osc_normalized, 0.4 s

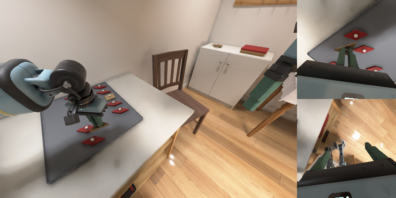R 386 -277 275, 0 0 -100, 0 -100 0, 110. L 469 209 86, 1 0 -100, 7 100 0, 10. Base. Head 0 41. Camera 233 1 422, 75 1 -66, 1 -100 0

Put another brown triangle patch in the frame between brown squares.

[0.000, 0.000, 0.000, 0.000, 0.000, 0.000, -1.00, -0.240, 0.541, 0.013, 0.001, 0.000, -0.310, 1.00, 0.000, 0.000, 0.000, 0.000, 0.000]
